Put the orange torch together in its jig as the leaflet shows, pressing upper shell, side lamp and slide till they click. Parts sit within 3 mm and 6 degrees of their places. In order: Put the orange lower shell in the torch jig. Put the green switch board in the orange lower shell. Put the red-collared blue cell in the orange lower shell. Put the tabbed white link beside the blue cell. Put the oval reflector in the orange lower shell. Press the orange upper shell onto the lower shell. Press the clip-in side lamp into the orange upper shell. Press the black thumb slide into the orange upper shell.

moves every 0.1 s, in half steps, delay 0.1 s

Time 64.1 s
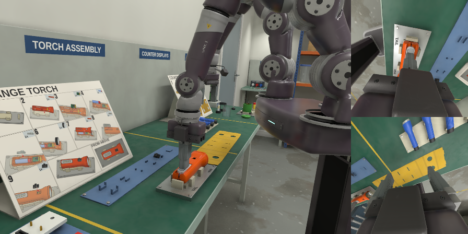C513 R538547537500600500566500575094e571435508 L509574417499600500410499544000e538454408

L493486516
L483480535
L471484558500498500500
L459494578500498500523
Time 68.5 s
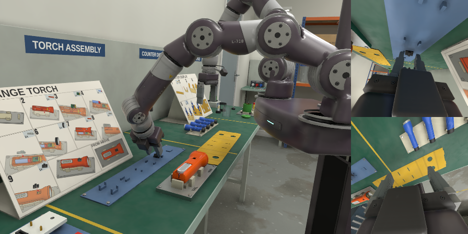C513 R538547537500600500566500575094e571435508 L486581463522577560406500535030e519487414

L508512509502500499500
L507512512
L505510509
L505506504
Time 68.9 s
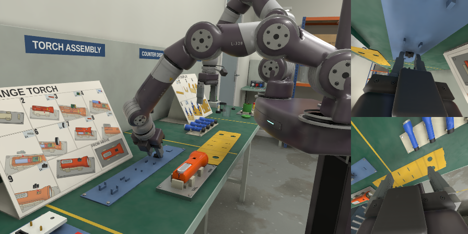C513 R538547537500600500566500575094e571435508 L487583465523576561406500535030e519489415

hold
hold
L501498497500500500470
hold
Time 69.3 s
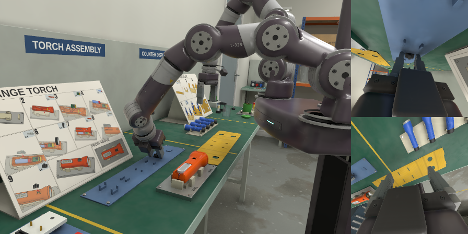C513 R538547537500600500566500575094e571435508 L488584466523576561406500535030e519490415

hold
hold
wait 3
L506474490492504507500
L512452481483512514500
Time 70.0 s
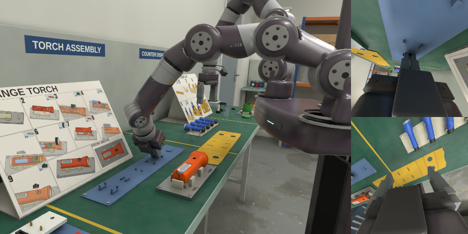C513 R538547537500600500566500575094e571435508 L488584466523577560407500536007e520488416

L530448467476534530500
L544456456473556541500
L552460450473570545500
L554464449474576543500
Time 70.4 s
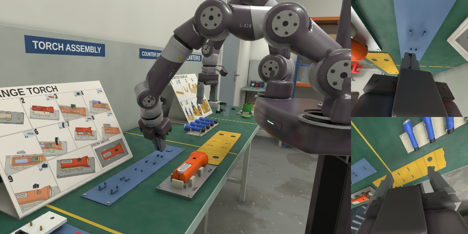C513 R538547537500600500566500575094e571435508 L493575460517588544418488556007e526473417

L552468450474578535500
L552472450476582530500
L553478447476584527500
L556484445479586523500
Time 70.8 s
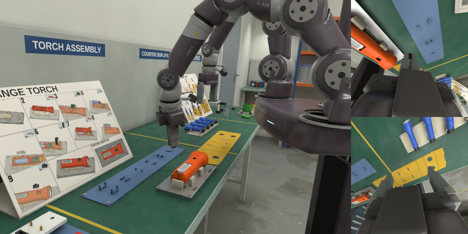C513 R538547537500600500566500575094e571435508 L503569450509598520465484592007e537459419

L561490442481586520500
L564498443485582513500
L552508454488564507500
L533516470490538503500
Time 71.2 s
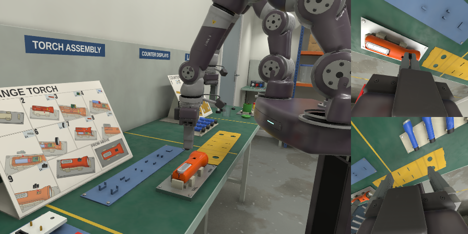C513 R538547537500600500566500575094e571435508 L515567438501600505527495596007e547451417

L516512484497518502500
L506504494498506501500
hold
hold
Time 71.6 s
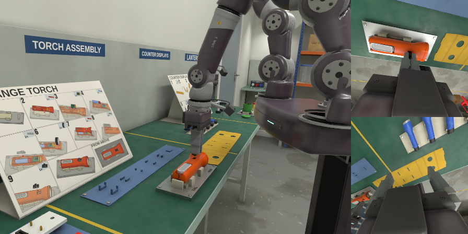C513 R538547537500600500566500575094e571435508 L519569435499600501544500590007e548451418

hold
hold
hold
L502500496
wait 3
L500504500
L499510503
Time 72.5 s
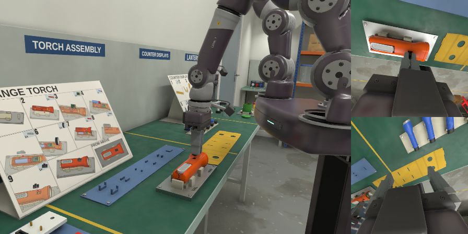C513 R538547537500600500566500575094e571435508 L519570434499600500543500590007e548451418

L500514500
L502514499
L502516499
L502514499
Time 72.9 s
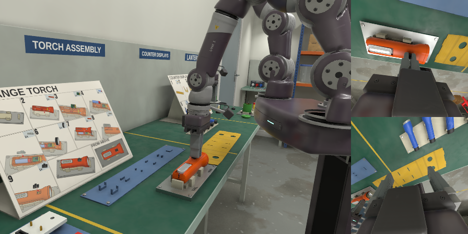C513 R538547537500600500566500575094e571435508 L519572435499600500543500590007e546453419

L501514497
hold
hold
L501508497
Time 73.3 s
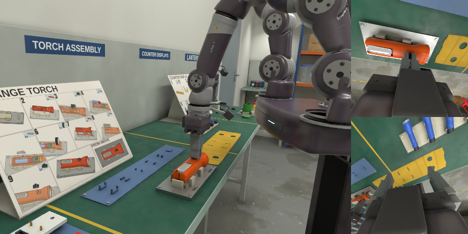C513 R538547537500600500566500575094e571435508 L519573435499600500543500590007e546453419

L501502497
L502500499
L502498499
hold
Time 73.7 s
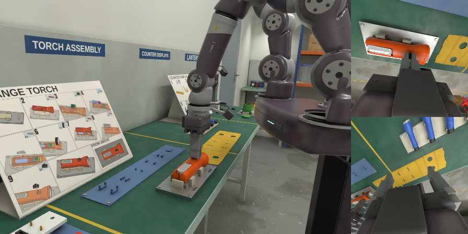C513 R538547537500600500566500575094e571435508 L519573435499600500543500590007e546453419

L502498499500498500510
hold
L502498499500500500500
hold
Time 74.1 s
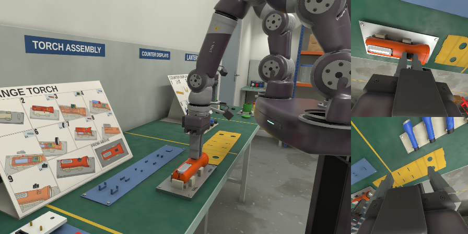C513 R538547537500600500566500575094e571435508 L519573435499600500543500590017e546453419

L501494497
L502470496
L505442497
L517420493
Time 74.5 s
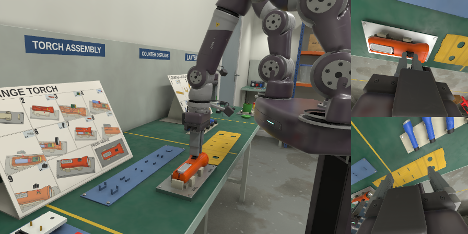C513 R538547537500600500566500575094e571435508 L519568435499600500543500590017e547451418

L527412487500500500540
L529420486500500500540
L524438489499500498540
L514466492499500498537
